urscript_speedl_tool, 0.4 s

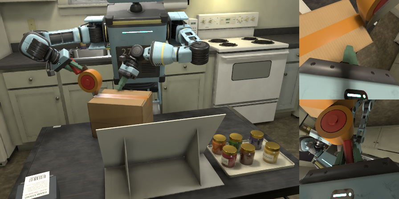R -365 292 1104, 55 60 58, -81 55 20, 22. L -169 403 1122, -50 78 -38, -59 1 81, 0. Base. Camera 1362, -1 39 92, 100 3 0

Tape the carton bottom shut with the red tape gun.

speedl(in_tool([-0.015, 0.025, -0.016, 0.01, 0.00, -0.02]), a=5) # right
rq_move(255) # right
speedl(in_tool([0.000, 0.000, 0.000, 0.00, 0.00, 0.00]), a=5) # left
rq_move(255) # left
set_base([0.000, 0.000, 0.000])
